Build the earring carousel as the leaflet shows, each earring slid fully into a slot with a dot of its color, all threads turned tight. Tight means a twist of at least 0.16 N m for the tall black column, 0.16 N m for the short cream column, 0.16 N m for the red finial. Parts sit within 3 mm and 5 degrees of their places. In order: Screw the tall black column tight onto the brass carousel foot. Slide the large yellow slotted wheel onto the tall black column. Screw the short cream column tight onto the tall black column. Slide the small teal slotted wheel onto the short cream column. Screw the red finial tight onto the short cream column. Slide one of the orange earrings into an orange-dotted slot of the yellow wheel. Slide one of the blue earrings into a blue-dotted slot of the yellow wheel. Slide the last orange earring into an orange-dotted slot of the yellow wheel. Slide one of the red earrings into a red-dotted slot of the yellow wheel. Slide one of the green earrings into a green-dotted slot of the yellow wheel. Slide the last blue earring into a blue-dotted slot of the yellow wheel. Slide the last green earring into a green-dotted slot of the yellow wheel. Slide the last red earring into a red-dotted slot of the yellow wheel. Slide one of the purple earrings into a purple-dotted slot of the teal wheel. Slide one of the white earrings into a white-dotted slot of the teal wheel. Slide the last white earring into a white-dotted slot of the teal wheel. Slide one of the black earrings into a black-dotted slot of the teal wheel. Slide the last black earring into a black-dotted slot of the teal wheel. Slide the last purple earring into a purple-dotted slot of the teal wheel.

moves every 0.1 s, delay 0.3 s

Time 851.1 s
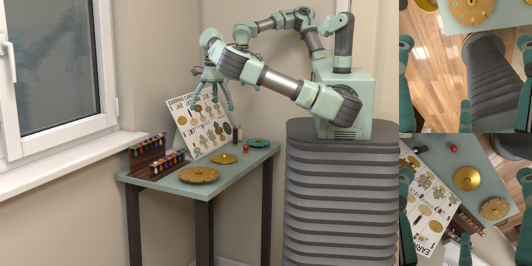C516 R546602776500600500485500401142t500418647i571541647m429541647e614530789 L512603691500600500515500599142t500582647i571459647m429459647e528555623

R501498499 L501499499
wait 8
R501498498 L501499497500499500500t500499500i499501500m501500500
R501493495500501501500 L499501494500494500500t500491500i492505500m508505500
R500484490500502501500 L495503489500486500500t500488500i490506500m510506500
R500468482501504502500 L488508480500472500500t500489500i490506500m510506500
R499452473501506503500e501485486 L481513470500458500500t500492500i491505500m509505500
R500437464501508505500e501486486 L474518461500445500500t500494500i490505500m510506500
R501428457500510506500e500488487 L471521456500437501500t500495500i490505500m510506500
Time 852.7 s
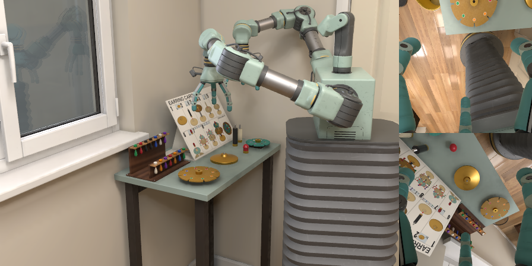C516 R545599774499600500483500401142t500418647i571541647m429541647e615529788 L511604689500600500503500600125t500571647i561465647m439465647e528556621

R504423454500511506500e499486484 L470521455500433501500t500495500i490505500m509505500
R507422452500513507500e496486484 L470521455500432501500t500493500i490506500m510506500
R512423451500514507500e497483480 L469521455500432500500t500492500i490506500m510506500
R517425449499515509500e499482478 L469522454500432500500t500492500i490506500m510506500
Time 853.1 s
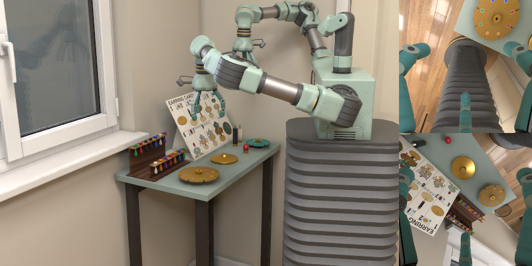C516 R545578762494600501473499404142t500418647i571541647m429541647e616524783 L501611677500600500443500582104t500564647i550471647m449471647e525562611

R524428447499516509500e504480475 L468522454500432500500t500492500i490506495m510506495
R530431445498518510500e508479474 L469522453500432500500t500492500i490506491m510506491
R539437444497520511500e517478472 L469521454500431501500t500491500i490506487m511506487
R548444444496522513500e524480474 L469522454499432501500t500490498i490506490m510506490
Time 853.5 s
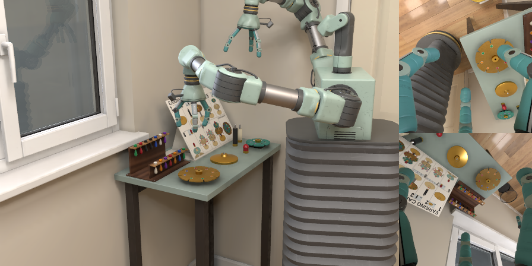C516 R549554747485599502459496409142t500418647i571541647m429541647e617518776 L491618663500600500402500522080t500554647i539477646m461478646e524570601

R559455446496523514500e530485479 L471521457499435500500t500488492i495503494m505503494
R566466448495523514500e530491485 L473519460500440500500t500488489i497502498m503502498
R567480456494522513500e531495491 L479514469500452500500t500488488i497502499m503501499
R563490464494519512500e530498495 L485511478500466501500t500490494i498501499m502501499
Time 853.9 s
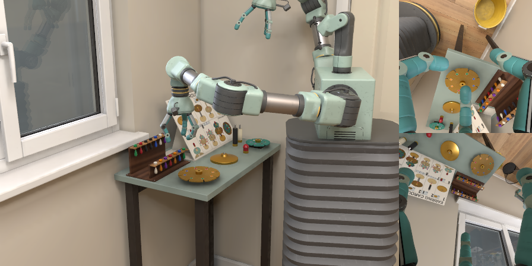C516 R561536729473596504440487421142t500418647i571541647m429541647e624512768 L481625648500600500413500450053t500542645i527484634m473485634e524578594

R550497475495514509500 L492505488500481500500t500494500i492505496m508504496
R535500484496510506500 Lt500505504i499501500m501501500
R520501492 L500499498500497500500t500502499
L501499500t500499496
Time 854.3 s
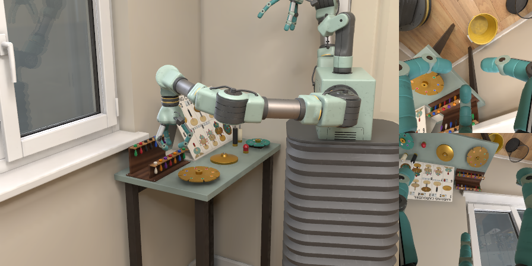C516 R581530716460592507427473437142t500418647i571541647m429541647e635510766 L475629640500600500444500417040t500529635i524486632m476486632e524582591

Lt500495496
R502499499500500500500
Lt500495497i493504496m507504496
R502499499 Lt500499500i500499500m500499500
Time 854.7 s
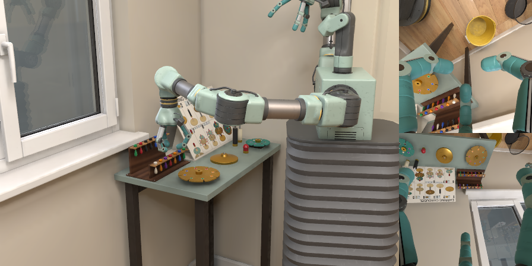C516 R586531714459591506425470441142t500418647i571541647m429541647e638511765 L474630639500600500446500416039t500530633i523487633m477487633e524583591

hold
Li504498502
L502497500m498499501
hold
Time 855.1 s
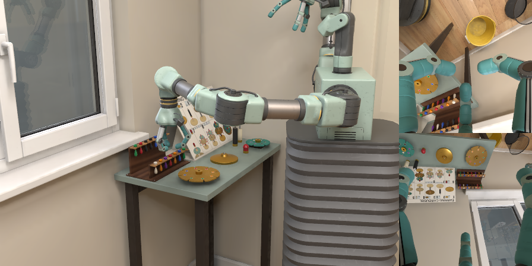C516 R586531714459591507425470441142t500418647i571541647m429541647e638510765 L475630639500600500446500416035t500527632i522487632m478487632e524583591

hold
hold
R502499500 L502498500
B500501494
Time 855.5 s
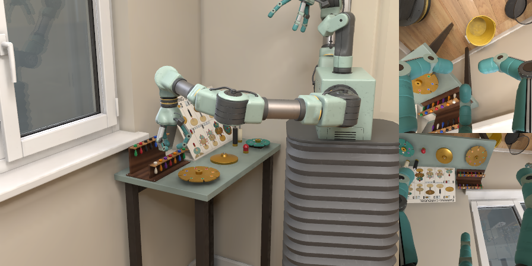C516 R586531714459591507425470441142t500418647i571541647m429541647e638510765 L475629639500600500446500416038t500527633i524487633m477486633e524582591

B500504481
B500507464
B500510448
B500512436
B500514428
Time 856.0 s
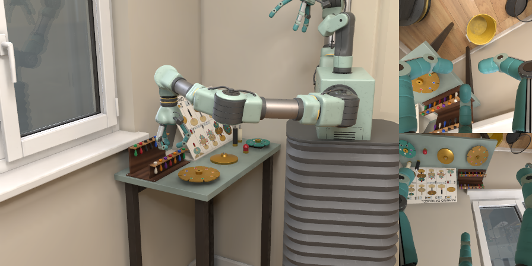C516 R588531715459591508422470445142t500418647i571541647m429541647e642511763 L473629646500600500442500418038t500527633i524487633m477486633e521582594

B501515423
B501515423
B501514426
B500512434
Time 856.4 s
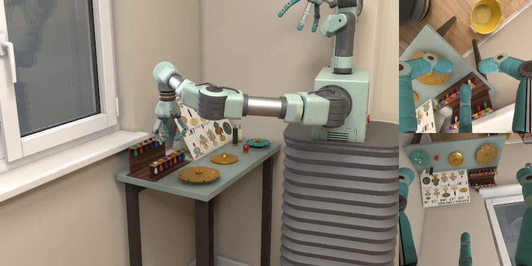C516 R597531717461591516413470460142t500418647i571541647m429541647e659511754 L471629670500600500428500431038t500527633i524487633m477486633e508582611

B500510445
B500508460
B500505477
B501501489
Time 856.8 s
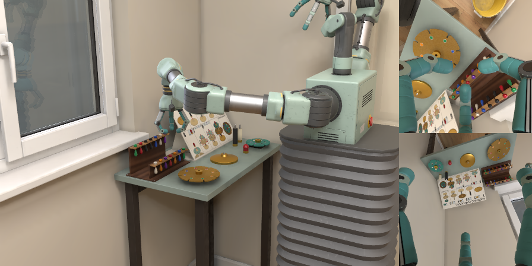C516 R605531717465591523407470477142t500418647i571541647m429541647e674511743 L474629695501600500416500446038t500527633i524487633m477486633e499582630

B502497489
L501499500 B504493478
B506490464
B509487451
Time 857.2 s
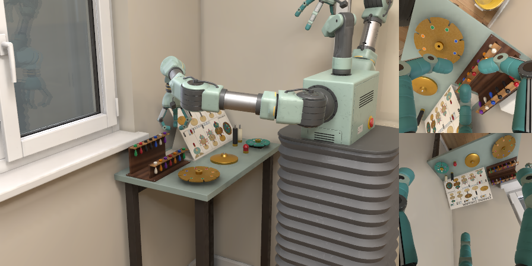C516 R608531717466591525406470482142t500418647i571541647m429541647e678511739 L475629702500600500414500450038t500527633i524487633m477486633e497582636

B511484440
B512481431
B513478424
B514477419
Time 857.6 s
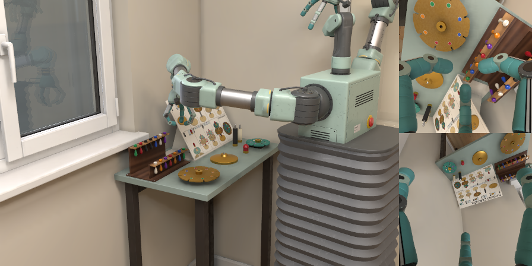C516 R616531725470591529405470494142t500418647i571541647m429541647e688511738 L483629726501600500408500461038t500527633i524487633m477486633e496582658

L503498499500500501500 B515477416
B514477416
B514477418
B513478423
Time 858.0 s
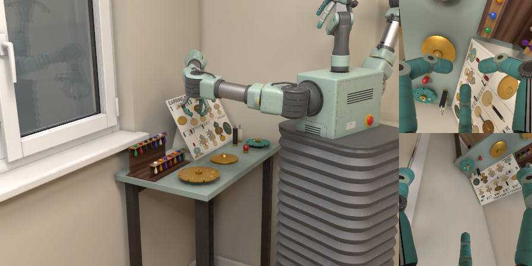C516 R633531736477591535406470515142t500418647i571541647m429541647e706511733 L503629766500600500402500482038t500527633i524487633m477486633e501582697

B512481429
L500498498 B511483438
B509486448
B507489461
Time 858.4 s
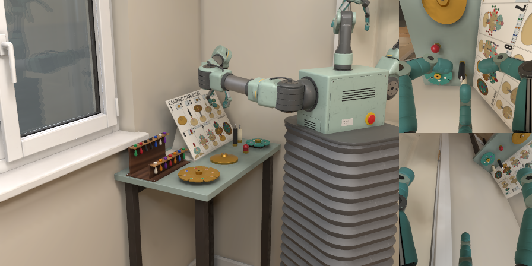C516 R652531743484591539411470534142t500418647i571541647m429541647e722511724 L531629800500600500400500503038t500527633i524487633m477486633e514582733

B505493473
B503496487
hold
hold
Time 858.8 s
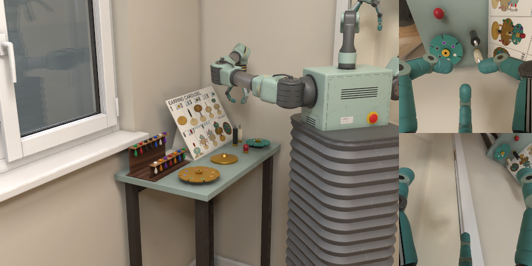C516 R663531745489591540416470545142t500418647i571541647m429541647e730511717 L550629816499600500401499515038t500527633i524487633m477486633e524582751

hold
hold
hold
L500503500500494500500
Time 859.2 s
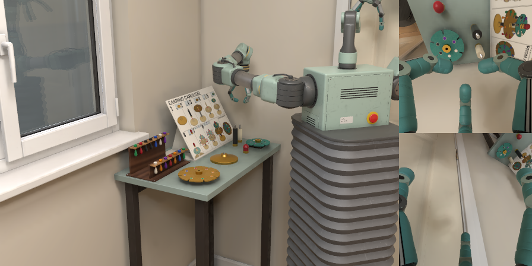C516 R662531744490591541416470545142t500418647i571541647m429541647e730510717 L550629817500600500401500516038t500527633i524487633m477486633e525582752

L497508500500487500500
L493518500500473500500
L489527501500460500500
L486536501500448500500
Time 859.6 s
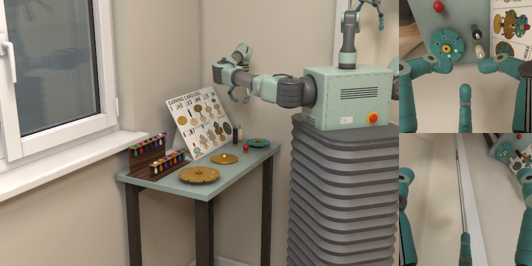C516 R663531745490591541416470545142t500418647i571541647m429541647e730510717 L550630817500600500401500511038t500527633i524487633m477486633e525583752

L485541502500442500500
L485543502501442500500
L487542502501446500500e501532500
L491535501501460500500
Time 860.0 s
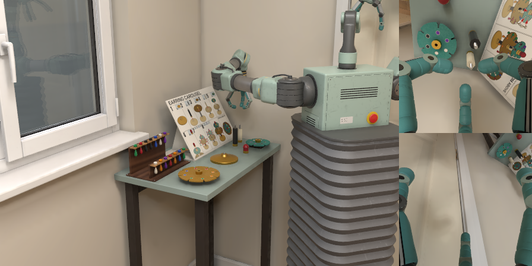C516 R663531745490591541416470545142t500418647i571541647m429541647e730511717 L546640818500600500407500463038t500527633i524487633m477486633e524591752

L494526500500474500500
L498515499
hold
hold
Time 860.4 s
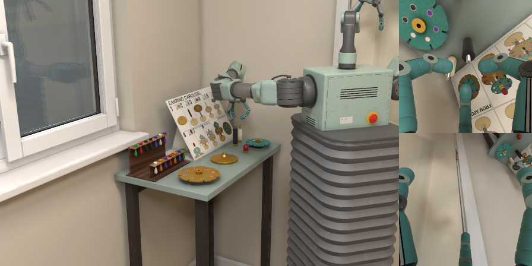C516 R663531745490591541416470545142t500418647i571541647m429541647e730511717 L542652819500600500436500423038t500527633i524487633m477486633e524601751

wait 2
L499505499
L498512499
L498523499
L499530499
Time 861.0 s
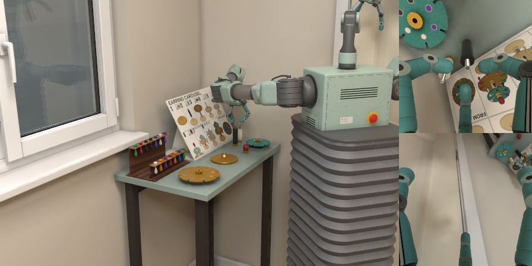C516 R663531745490591541416470545142t500418647i571541647m429541647e730511717 L542654819500600500439500421038t500527633i524487633m477486633e524602751

L500531498
L500526499
L500516499
hold
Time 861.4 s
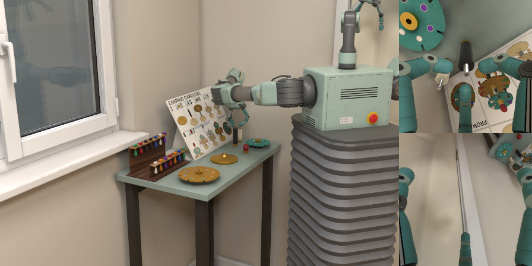C516 R663531745490591541416470545142t500418647i571541647m429541647e730511717 L542662819500600500439500421038t500527633i524487633m477486633e525607750

hold
hold
hold
Lt500490500i493504500m507504500
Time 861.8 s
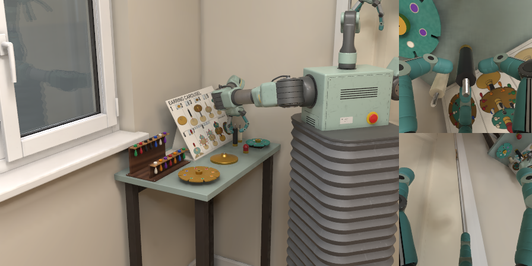C516 R663531745490591541416470545142t500418647i571541647m429541647e730511717 L542668819500600500439500421038t500527633i524487633m477486633e525610750

Lt500487500i489506500m510506500
Lm510506500
Lt500498498i495502497m504503497
Lt500496495i491505492m508505493
Lt500491491i486509487m513507488
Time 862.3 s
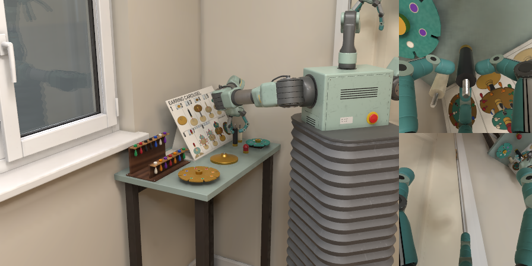C516 R663531745490591541416470545142t500418647i571541647m429541647e730511717 L542668819500600500439500421023t500518633i518490633m483490633e525610750

Lt500491493i487508489
Lt500494496i491506494m510504494
hold
hold
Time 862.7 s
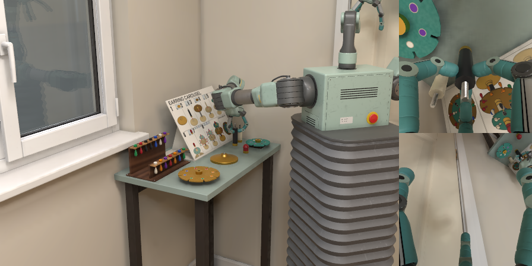C516 R663531745490591541416470545142t500418647i571541647m429541647e730511717 L541668819500600500439500421020t500518631i516490631m484492631e525610750

hold
hold
L500495498
L500488498500499500500
L498479492500497500500
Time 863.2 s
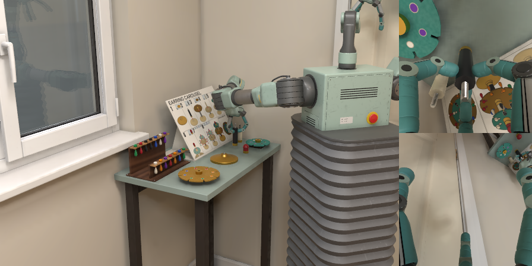C516 R663531745490591541416470545142t500418647i571541647m429541647e730511717 L542668819500600500439500421020t500518631i516491631m484491631e525610750

L496471482500492500500
L490470465500485500500
L485472447500477500500t500492495i489508492m511505493
L480478433500471500500t500491494i487509490m513506491
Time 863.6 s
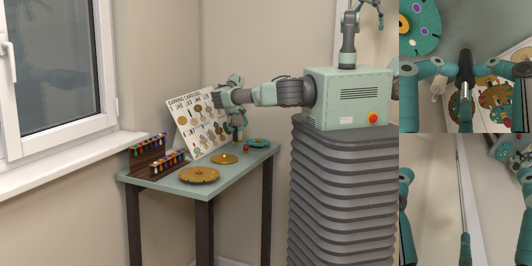C516 R663531745490591541416470545142t500418647i571541647m429541647e730511717 L541663817500600500441500419020t500518631i516491631m484491631e523607749

L478482424500468500500t500489493i486510489m514507490
L476485421500466500500
L476488419499465500500
L478492423499466500500
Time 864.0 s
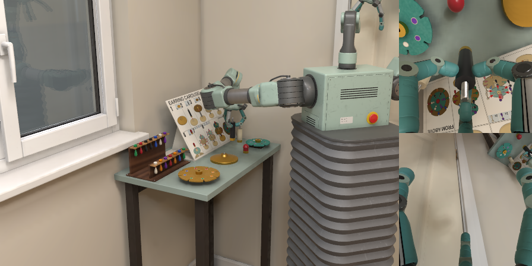C516 R663531745490591541416470545142t500418647i571541647m429541647e730511717 L536655799500600500465500406020t500518631i517491631m484491631e509607734

L481497431499470500500
L485504446499476500500e485512452
L490510464499484500500e493518466
L495512479499491500500e499518482
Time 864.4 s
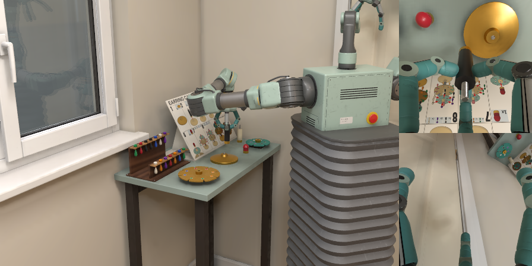C516 R662531745490591541416470545142t500418647i571541647m429541647e730511717 L528653775500600501501501400020t500518631i517491631m484491631e498608713

hold
hold
hold
hold
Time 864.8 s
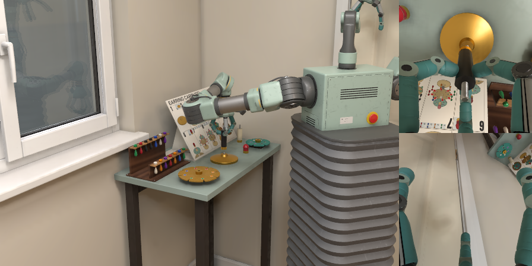C516 R662531745490591541416470545142t500418647i571541647m429541647e730510717 L525656766500600500516500401020t500518631i517491631m484491631e496613704

hold
hold
hold
L502499500
hold
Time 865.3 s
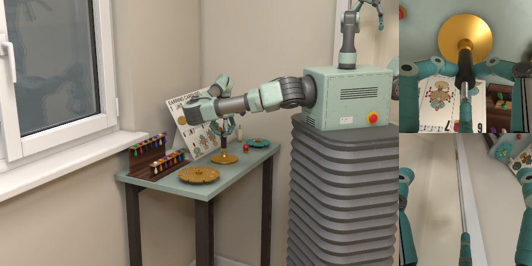C516 R662531745490591541416470545142t500418647i571541647m429541647e730511717 L525656765500600499516500401020t500518631i517491631m484491631e496613704

hold
L501498500
hold
hold
Li486511489m514507491
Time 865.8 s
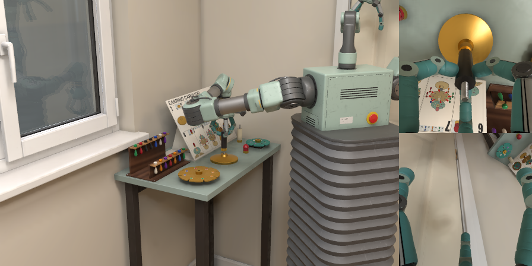C516 R662531745490591541416470545142t500418647i571541647m429541647e730511717 L525656766500600499516500401020t500518631i517491631m484491631e496613704

L501500499
L502504498
L502506498
L502507498
L502505499501513500500
L501503499500536500500
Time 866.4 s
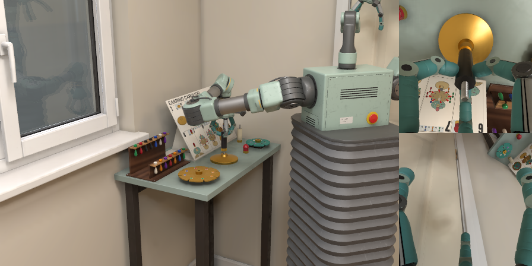C516 R662531745490591541416470545142t500418647i571541647m429541647e730511717 L525657766500600499516499401020t500518631i517491631m485491631e496614704

L501500498500559500500
L501499499500573500500
L501499499500578500500
L501499499500579500500
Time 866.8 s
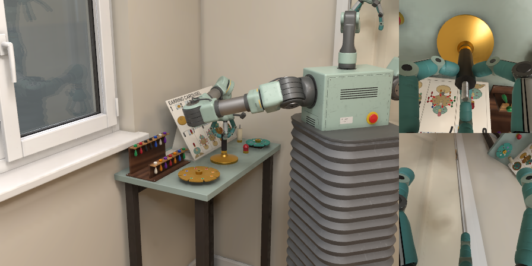C516 R662531745490591541416470545142t500418647i571541647m429541647e730511717 L525659765500600500497500400020t500518631i517492631m485492631e496613703

L501499498500579500500
L501499498500579500500
L500499498500579500500
L500499499500580500500
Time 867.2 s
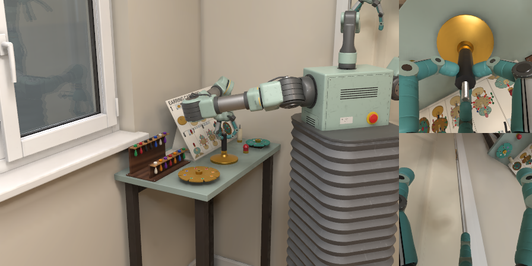C516 R662531745490591541416470545142t500418647i571541647m429541647e730511717 L526659765500600500423500436020t500518631i517492631m485492631e495608703

L500499499500580500500
L499499499500580500500
L499499499500579500500
L499499499500579500500
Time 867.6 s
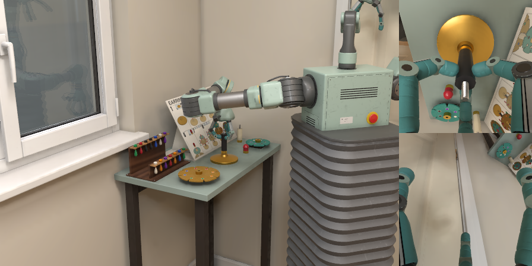C516 R663531745490591541416470545142t500418647i571541647m429541647e730511717 L526659765500600500401500517020t500518631i517491631m485492631e494603703

L499499499501579500500
L499499500501580500500
L499499500501580500500
L499499500501580500500
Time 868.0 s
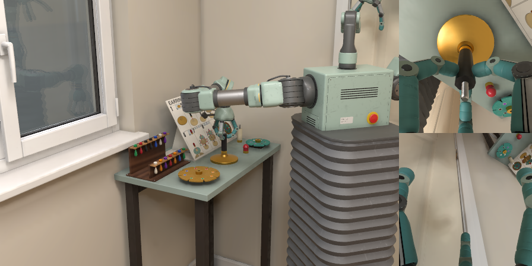C516 R663531745490591541416470545142t500418647i571541647m429541647e730511717 L526659765500600499449501586020t500518631i517491631m484492631e494600703

L499499501501580500500
L499499501501580500500
L499499501501580501500
L500499501501579501500
